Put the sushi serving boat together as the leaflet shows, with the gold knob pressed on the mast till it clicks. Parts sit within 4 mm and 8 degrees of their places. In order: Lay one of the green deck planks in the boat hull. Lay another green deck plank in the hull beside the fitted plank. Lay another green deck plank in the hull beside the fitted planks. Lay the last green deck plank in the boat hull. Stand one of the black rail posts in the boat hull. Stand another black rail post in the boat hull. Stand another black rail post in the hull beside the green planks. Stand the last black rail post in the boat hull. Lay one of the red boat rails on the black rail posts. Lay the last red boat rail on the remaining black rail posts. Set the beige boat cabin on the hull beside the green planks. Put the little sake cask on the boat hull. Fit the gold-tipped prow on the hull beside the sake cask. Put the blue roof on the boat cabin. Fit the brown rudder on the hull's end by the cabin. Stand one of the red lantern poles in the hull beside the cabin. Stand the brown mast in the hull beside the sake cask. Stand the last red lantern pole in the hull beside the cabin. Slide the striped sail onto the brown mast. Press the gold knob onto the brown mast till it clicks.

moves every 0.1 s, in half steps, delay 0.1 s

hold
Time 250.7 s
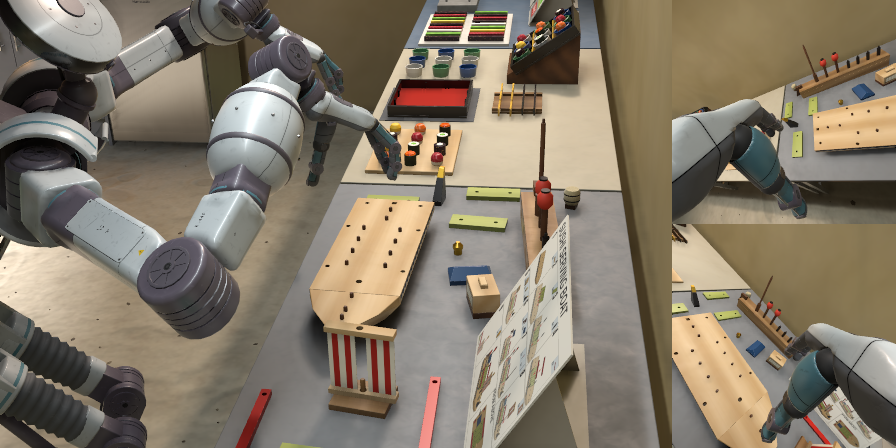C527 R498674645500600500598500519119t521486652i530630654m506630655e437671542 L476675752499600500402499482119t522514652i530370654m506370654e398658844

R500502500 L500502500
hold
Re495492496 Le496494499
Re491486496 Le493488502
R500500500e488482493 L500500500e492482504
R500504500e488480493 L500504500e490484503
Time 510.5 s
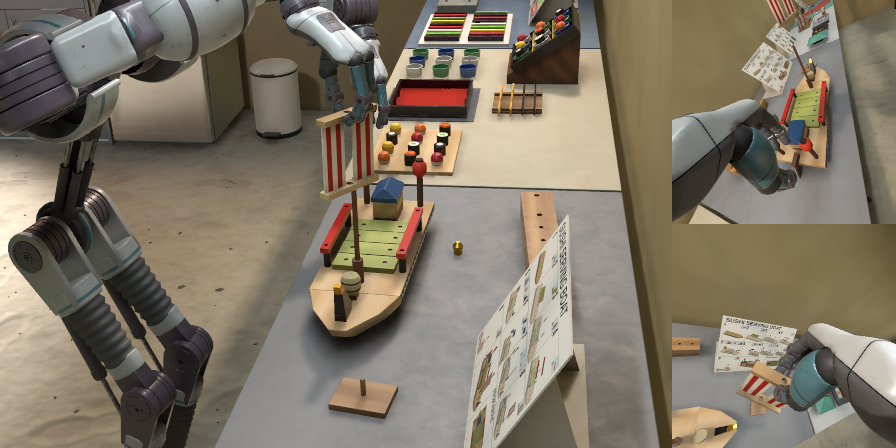C527 R498631613500600498571499430015t522538653i534574655m509575654e386598565 L510689757499600498467501595046t521475653i533409655m509408655e451633882

R503508608502460501500
R501510607502460501500
R501518607502462501500e535492513
R501524600503464500500
R501536580503468500500
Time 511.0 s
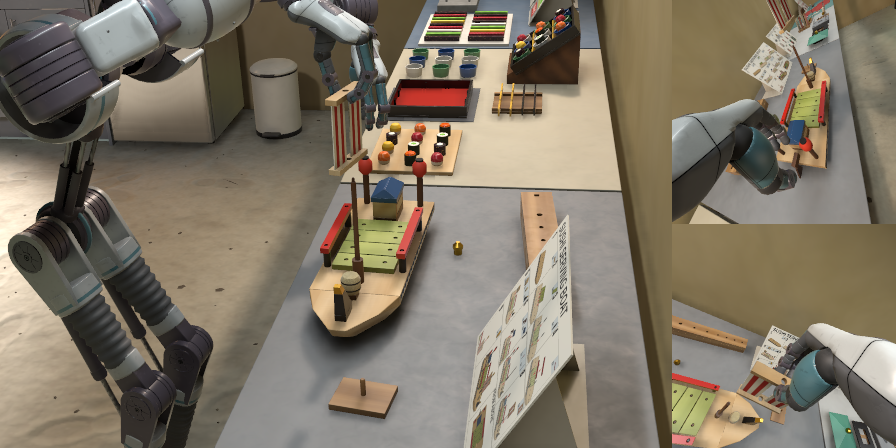C527 R498633641499600498591500458015t522538653i534574655m509575654e395595569 L510689757499600498467501595046t521475653i533409655m509408655e451633882

R500548554502474501500
R501546526502486501500
R501534508
R500522500503500500500
R498512499503500500500
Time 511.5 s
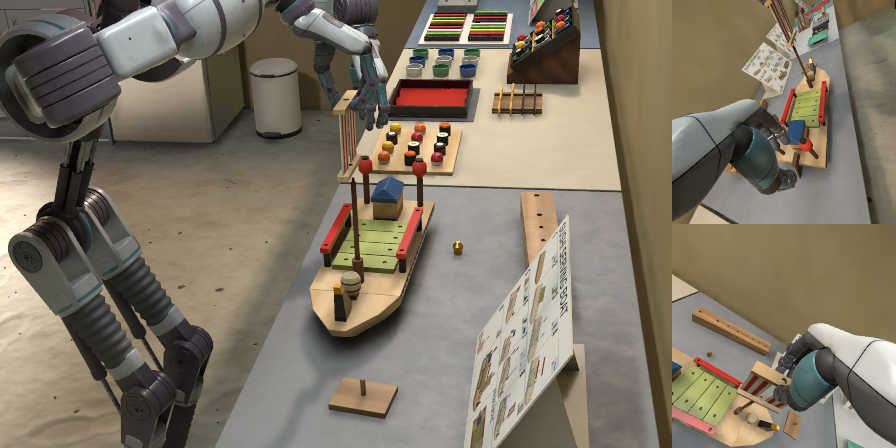C527 R498642654499600498597500476015t522538653i534574655m509575654e400598570 L510689757499600498467502595046t521475653i533409655m509408655e450633882

R500506500
hold
hold
R501500498
hold
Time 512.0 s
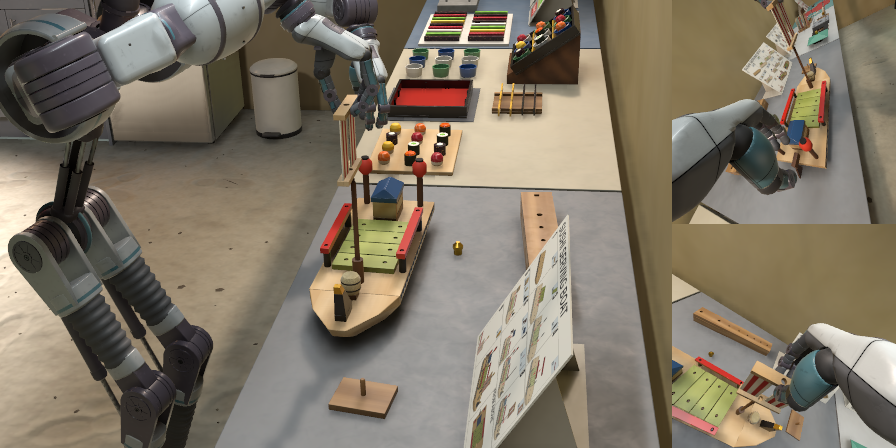C527 R498644654500600499597500476015t522538653i534574655m509575654e400600569 L510689757499600498467502595046t521475653i533409655m509408655e450633882

hold
hold
R502502497501502498500
R505504494503502500500
R506506492506502499500
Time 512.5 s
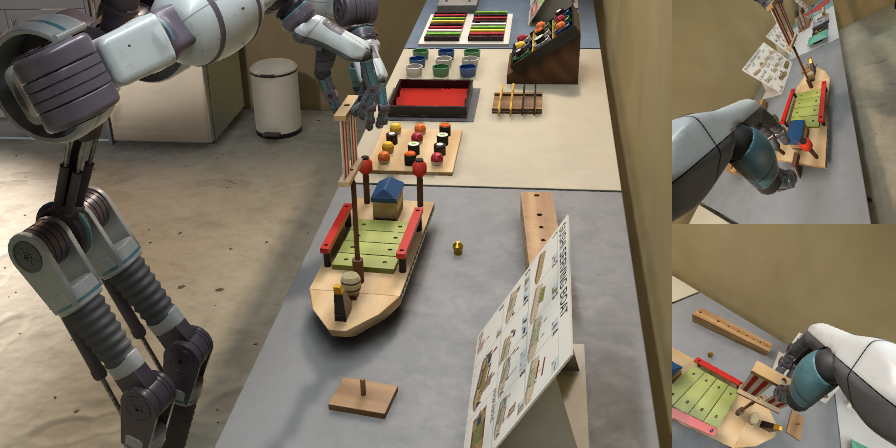C527 R498644653500600500597500475015t522538653i534574655m509575654e400600569 L510689757499600498467502595046t521475653i533409655m509408655e450633882

R505506494506504499500
R504510495t504525492i497485494m500490495
R501510498
R500512500
R499512502
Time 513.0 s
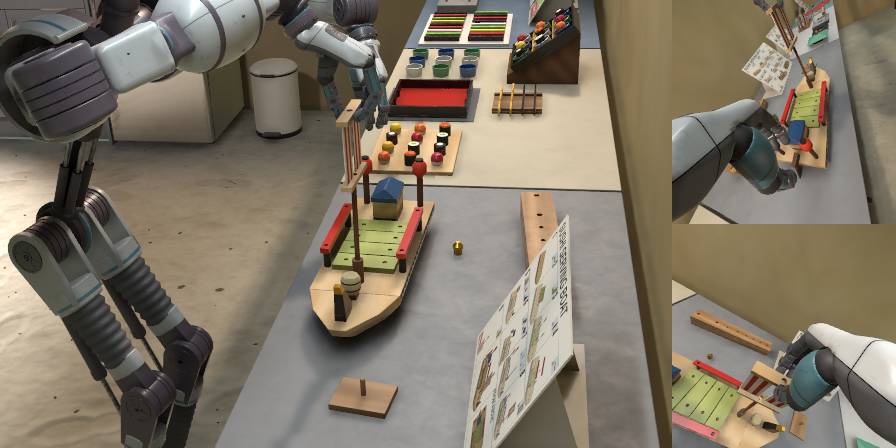C527 R499647652500600503596500473015t522538653i533574655m510575653e399602568 L510689757499600498467502595046t521475653i533409655m509408655e450633882

R500512500
R500512500e497500498
R500512500e497500498
R500500500e502500501
Re504506501
